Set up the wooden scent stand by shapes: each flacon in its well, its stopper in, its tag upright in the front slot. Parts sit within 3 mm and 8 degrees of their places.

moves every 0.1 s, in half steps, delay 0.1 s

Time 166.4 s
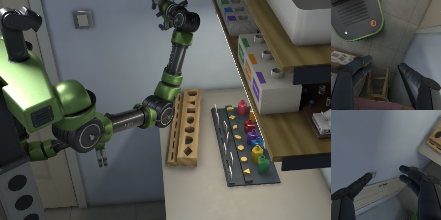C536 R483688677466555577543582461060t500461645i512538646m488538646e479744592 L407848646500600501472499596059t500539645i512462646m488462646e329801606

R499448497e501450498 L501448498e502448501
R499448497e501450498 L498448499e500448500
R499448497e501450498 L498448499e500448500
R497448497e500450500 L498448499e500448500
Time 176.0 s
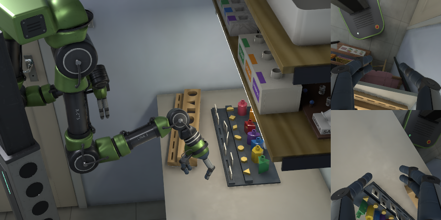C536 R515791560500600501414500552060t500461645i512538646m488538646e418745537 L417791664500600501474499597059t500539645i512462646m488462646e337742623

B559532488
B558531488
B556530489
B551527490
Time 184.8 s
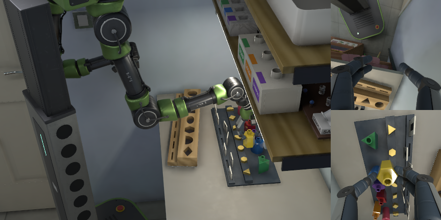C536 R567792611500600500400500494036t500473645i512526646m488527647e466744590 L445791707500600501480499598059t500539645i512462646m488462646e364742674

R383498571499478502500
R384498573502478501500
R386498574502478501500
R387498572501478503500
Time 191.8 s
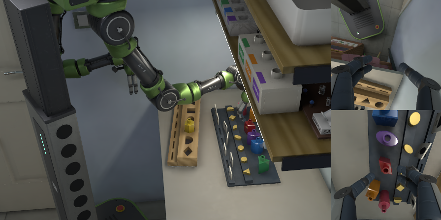C536 R576801652500600500402500479048t500467645i512532647m488532647e484736606 L445791707500600501480499598059t500539645i512462646m488462646e364742674

R499524497500496500500t500506499i500495499m500494499
R499538497500496500500t500502500i500498500m500498500
R498542499t500507499i500495499m500495499
R498540499t500499501i500501501m500501501
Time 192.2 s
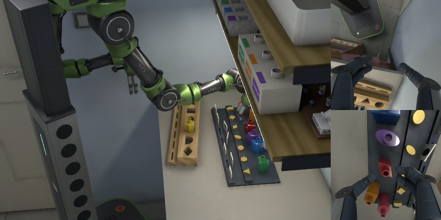C536 R576805651500600500403500477042t500470645i512529646m488529646e485736606 L445791707500600501480499598059t500539645i512462646m488462646e364742674

R498530499m500501500
hold
R498506499i500501500
hold
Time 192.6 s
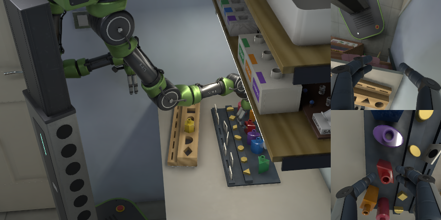C536 R576810651500600500403500477043t500470646i512530647m488529646e486735606 L445791707500600501480499598059t500539645i512462646m488462646e364742674

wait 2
Rt500505500i500495500m500495500
hold
Rt500505500i500495500
Rt500505500i500495500m500496500
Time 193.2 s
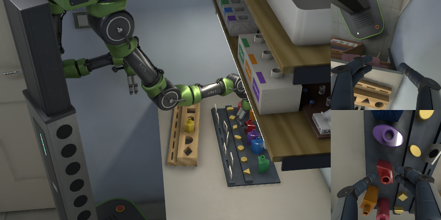C536 R576810652500600500403500477037t500473646i512527647m488527646e486735607 L445791707500600501480499598059t500539645i512462646m488462646e364742674

Rt500505500i500495500m500496500
Rt500505500i500495500m500496500
Rt500501500i500495500m500495500
Rt500504499i500497499m500498500
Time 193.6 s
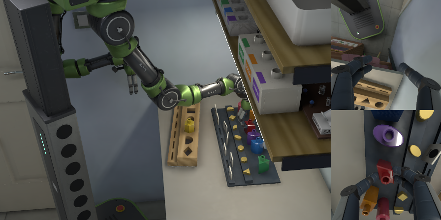C536 R576810651500600500403500477028t500477646i512521647m488522647e486735607 L445791707500600501480499598059t500539645i512462646m488462646e364742674

Rt500509496i500494497m500494498
Rt500515494i500491496m500491497
Ri500490497m500490497
Ri500489497
Rm500489497
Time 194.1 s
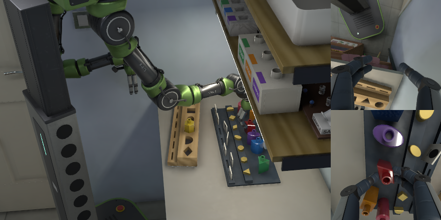C536 R576810651500600500403500477025t500479645i512522646m488522647e486735607 L445791707500600501480499598059t500539645i512462646m488462646e364742674

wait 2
R498480499
R493462495500504500500
R476440485500512500500
R451430472500520500500
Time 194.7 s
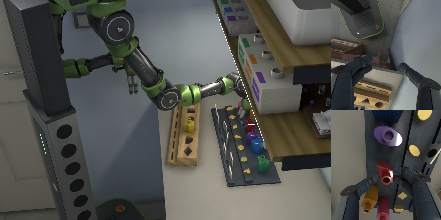C536 R576808651500600500403500477025t500479645i512522646m488522647e485736606 L445791707500600501480499598059t500539645i512462646m488462646e364742674

R420434456500528500500
R397444444500536500500
R381460434499542502500
R376470430499546502500
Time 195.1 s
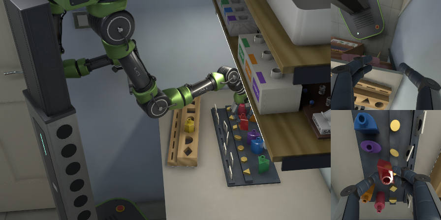C536 R566798645500600500400500491025t500479645i512522646m488522647e473741600 L445791707500600501480499598059t500539645i512462646m488462646e364742674

R376478430499548504500
R378480431499548504500
R378480431501550503500
R378480431501550503500
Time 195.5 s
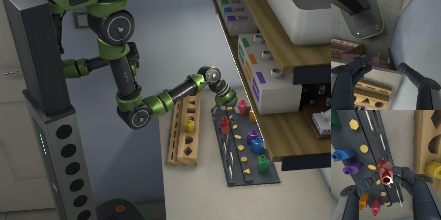C536 R545793634500600500402500518025t500479645i512522646m488522647e456745591 L445791707500600501480499598059t500539645i512462646m488462646e364742674

R374482429501548503500
R376484430499546504500
R380492431499542504500
R391504437499536504500
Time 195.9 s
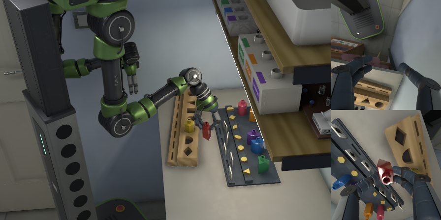C536 R525790622499600501411499545025t500479645i512522646m488522647e440745580 L445791707500600501480499598059t500539645i512462646m488462646e364742674

R412524449499528502500
R436538464499522502500
R465542479
R484536490
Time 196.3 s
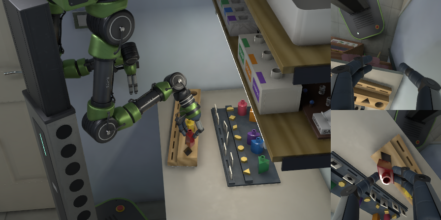C536 R509792613499600501420498561025t500479645i512522646m488522647e428742570 L445791707500600501480499598059t500539645i512462646m488462646e364742674

R494524498499502502500
hold
hold
Rt500512497m500488496
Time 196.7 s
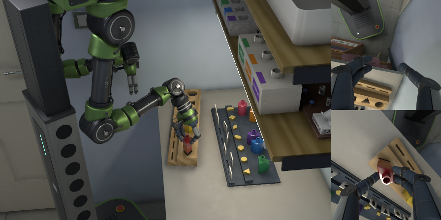C536 R507797612498600501422498563025t500479645i512522646m488522647e427741569 L445791707500600501480499598059t500539645i512462646m488462646e364742674

hold
hold
R501500498
R503502497
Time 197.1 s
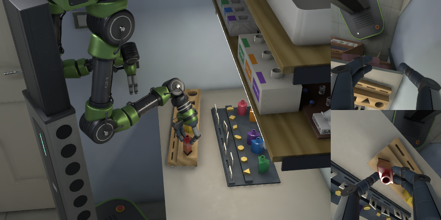C536 R507797612498600501422498563026t500479645i512521646m488522646e427741569 L445791707500600501480499598059t500539645i512462646m488462646e364742674

R503504497502502501500
R501508498
R500510500
R498512499
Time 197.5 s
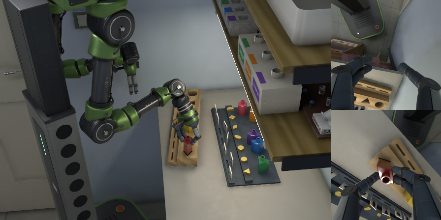C536 R507798612497600502423497563026t500479645i512521646m488522646e427741570 L445791707500600501480499598059t500539645i512462646m488462646e364742674

R498512499
R498512499
R500512500
R500512500
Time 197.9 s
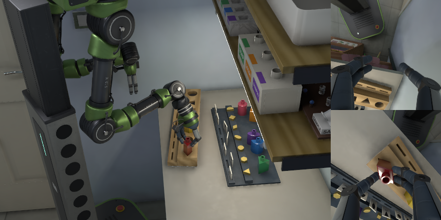C536 R507800612497600502423497564026t500479645i512521646m488522646e427741570 L445791707500600501480499598059t500539645i512462646m488462646e364742674

R501512498
R499512497
R498510499
R498506499
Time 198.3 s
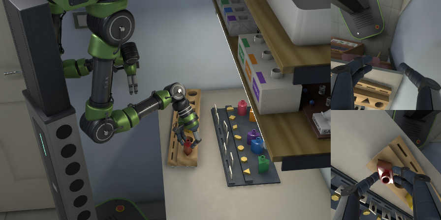C536 R507803612497600502423497564026t500479645i512521646m488522646e427741570 L445791707500600501480499598059t500539645i512462646m488462646e364742674

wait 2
Rt500509497i500492498m500492497
Rt500503499i500497499m500497499
Rt500499500i500501500m500501500
Rt500498500i500502500m500502500
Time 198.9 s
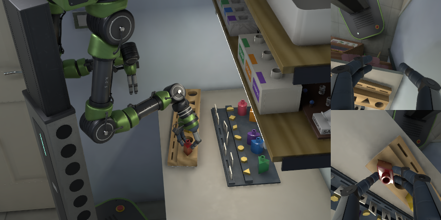C536 R507803612497600502423497564027t500478645i512522647m488523646e427741570 L445791707500600501480499598059t500539645i512462646m488462646e364742674

Rt500497500i500503500m500503500
Rt500496500i500504500m500504500
Rt500493500i500506500m500506500
Rt500494500m500504500
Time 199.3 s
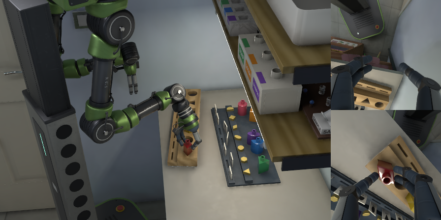C536 R507803612497600502423497564034t500475645i512526647m488526646e427741570 L445791707500600501480499598059t500539645i512462646m488462646e364742674

hold
hold
R498496499
R498482499
R500466500
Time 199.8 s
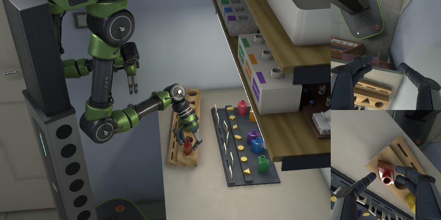C536 R507803612497600502423497564043t500470645i512530647m488529646e427741570 L445791707500600501480499598059t500539645i512462646m488462646e364742674

R508450503501504498500
R519446505499510496500
R542452513501522492500
R565468519501532490500
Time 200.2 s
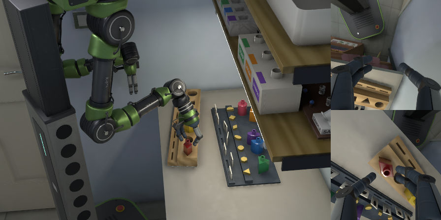C536 R508797612498600502424498565043t500470645i512530647m488529646e428742570 L445791707500600501480499598059t500539645i512462646m488462646e364742674

R582482525503540486500
R586492527503544486500
R584498526502546484500
R580502525502546484500
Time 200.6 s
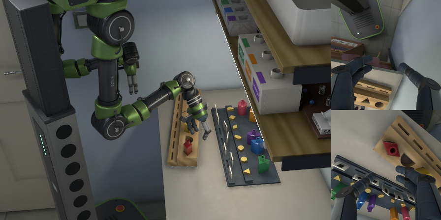C536 R521792616506600503439501579043t500470645i512530647m488529646e438744578 L445791707500600501480499598059t500539645i512462646m488462646e364742674

R577502523502546484500
R575502523504546484500
R571502521504546484500
R571502521502546484500
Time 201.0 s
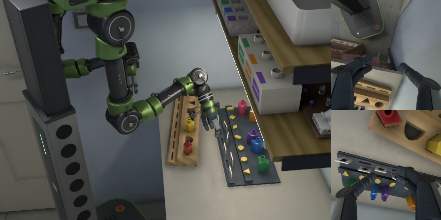C536 R535793620516599501463505593043t500470645i512530647m488529646e449745587 L445791707500600501480499598059t500539645i512462646m488462646e364742674

R570502523502546484500
R570502523502546484500
R572502524504546484500
R573502522504546484500
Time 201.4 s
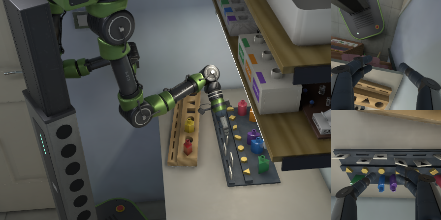C536 R547794624524597496490506599043t500470645i512530647m488529646e461744595 L445791707500600501480499598059t500539645i512462646m488462646e364742674

R577502523504546484500
R580504525504546484500
R582504525504544484500
R582508525503542486500
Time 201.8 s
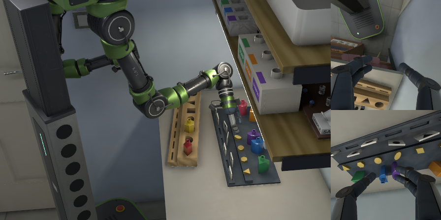C536 R560795628532594490518504598043t500470645i512530647m488529646e474740603 L445791707500600501480499598059t500539645i512462646m488462646e364742674

R576512525502536488500
R565516521501530490500
R544520514501520492500
R525520507502512494500
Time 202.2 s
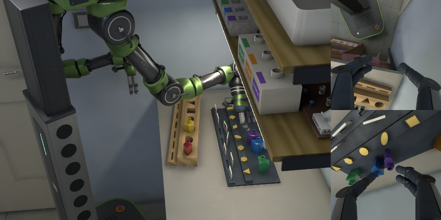C536 R574797632536592484539501592043t500470645i512530647m488529646e489732612 L445791707500600501480499598059t500539645i512462646m488462646e364742674

R508514501501506498500
R502506501
hold
hold
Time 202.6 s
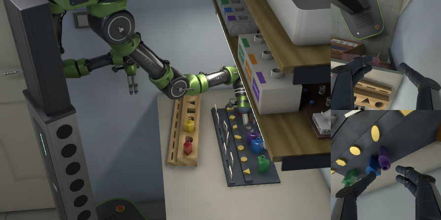C536 R577800633537591482544500590043t500470645i512530647m488529646e494729614 L445791707500600501480499598059t500539645i512462646m488462646e364742674

hold
R498514499
R496530499500502500500
R496546499
R496552499
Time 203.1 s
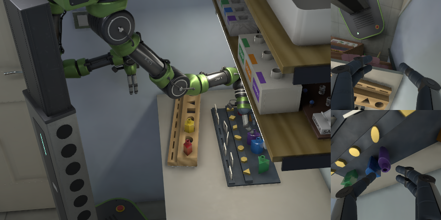C536 R577802633536591482545500589043t500470645i512530647m488529646e494728615 L445791707500600501480499598059t500539645i512462646m488462646e364742674

R498546499
R496536499
hold
R496508499
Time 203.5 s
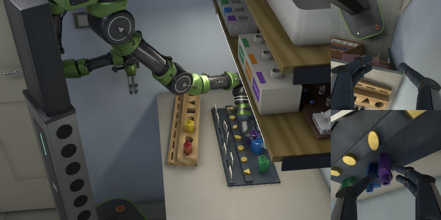C536 R577810633536591481545500589043t500470645i512530647m488529646e498725617 L445791707500600501480499598059t500539645i512462646m488462646e364742674

hold
hold
hold
Rt500504500i500496500m500496500
Rt500505500i500495500m500495500
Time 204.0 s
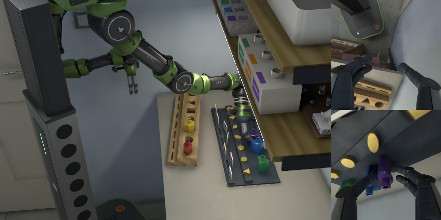C536 R577811633536591481545500589043t500470645i512530647m488529646e498725617 L445791707500600501480499598059t500539645i512462646m488462646e364742674

Rt500505500i500495500
Rt500505500i500495500m500495500
Rt500505500i500495500m500496500
Rt500505500i500495500m500496500
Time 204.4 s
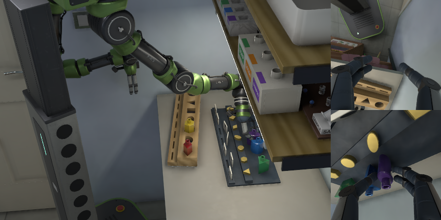C536 R577811633536591481545500589031t500476645i512524647m488524646e498725617 L445791707500600501480499598059t500539645i512462646m488462646e364742674

Rt500502500i500495500m500496500
Rt500499500i500495500m500501500
Rt500501500i500499500m500499500
R498498499t500507498i500497499m500496499
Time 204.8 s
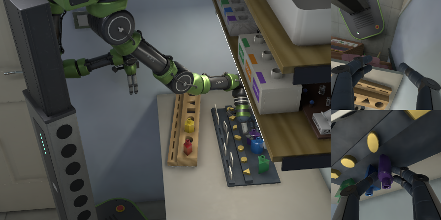C536 R577811633536591481545500589027t500477646i512519647m488523647e498725617 L445791707500600501480499598059t500539645i512462646m488462646e364742674

Rt500513496i500494498m500491498
Rt500516494i500490496m500489496
Rt500514495m500489496
Ri500489496m500488496
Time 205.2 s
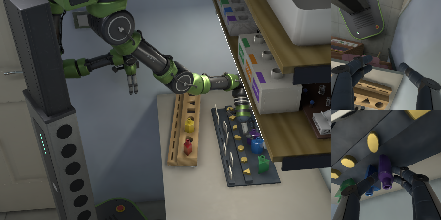C536 R577811633536591481545500589024t500480645i512519647m488522647e498725617 L445791707500600501480499598059t500539645i512462646m488462646e364742674

hold
hold
R498482499500498500500
R496466501500492500500
R483448507500482500500
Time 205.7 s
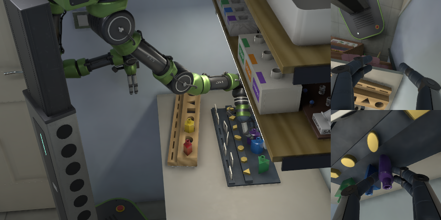C536 R577810633536591482545500589024t500480645i512519646m488522646e498725617 L445791707500600501480499598059t500539645i512462646m488462646e364742674

R467440516500472500500
R449442524500464500500
R438452531501458498500
R435466534501454498500
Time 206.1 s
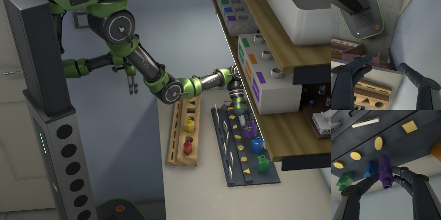C536 R572801636538592488529500596024t500480645i512519646m488522646e488732613 L445791707500600501480499598059t500539645i512462646m488462646e364742674

R434474536501452498500
R437482535500452500500
R437486533500454500500
R439490533500454500500
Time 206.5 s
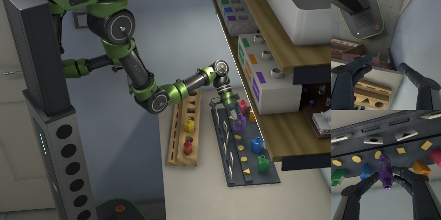C536 R561797643541591499502500600024t500480645i512519646m488522646e474739607 L445791707500600501480499598059t500539645i512462646m488462646e364742674

R442490532500454500500
R442490532500452500500
R444490531502452501500
R444490531502452501500
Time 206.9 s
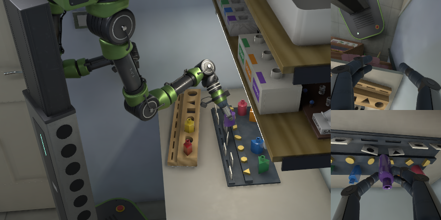C536 R551796649539592510475500597024t500480645i512519646m488522646e464743601 L445791707500600501480499598059t500539645i512462646m488462646e364742674

R444492531502454501500
R442492530501454498500
R442492530501454498500
R443490528501452498500
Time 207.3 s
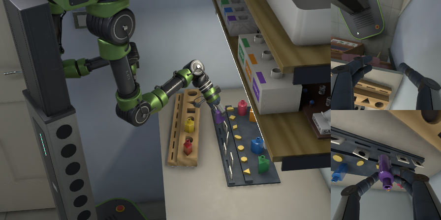C536 R542794654535591521450499586024t500480645i512519646m488522646e457744595 L445791707500600501480499598059t500539645i512462646m488462646e364742674

R441490528502452501500
R437492526502452501500
R435492528502454501500
R432492524502454501500
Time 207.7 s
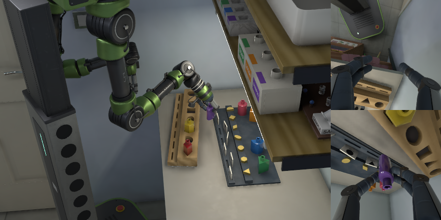C536 R532793659527591530428499569024t500480645i512519646m488522646e451745589 L445791707500600501480499598059t500539645i512462646m488462646e364742674

R428494523502454501500
R424496515500454500500
R423500513500458500500
R432510507502464501500
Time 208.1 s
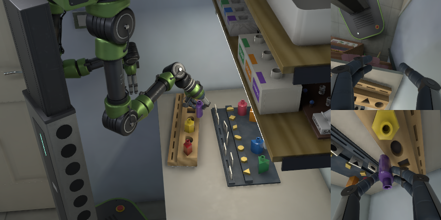C536 R520792663518591536412498548024t500480645i512519646m488522646e446745582 L445791707500600501480499598059t500539645i512462646m488462646e364742674

R444522503502472501500
R464526500502480501500
R481526500
R494518500
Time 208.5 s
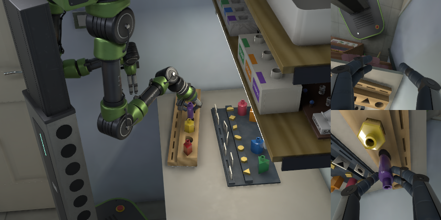C536 R511796664512591539406498533024t500480645i512519646m488522646e442745576 L445791707500600501480499598059t500539645i512462646m488462646e364742674

hold
hold
hold
R499498497
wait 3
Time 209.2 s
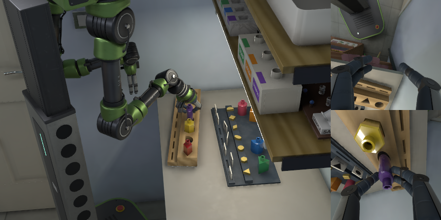C536 R511798664511591539405498532024t500480645i512519646m488522646e442744576 L445791707500600501480499598059t500539645i512462646m488462646e364742674

R501502498
R501504496498502499500
R501508496
R501510498
R499512497
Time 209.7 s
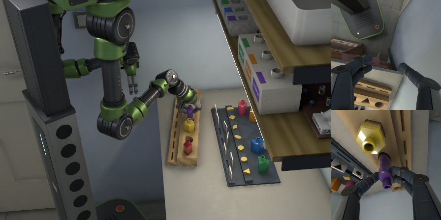C536 R511799664512591539406498533024t500480645i512519646m488522646e442745576 L445791707500600501480499598059t500539645i512462646m488462646e364742674

R499512497
R499512497
R498512499
R498512499
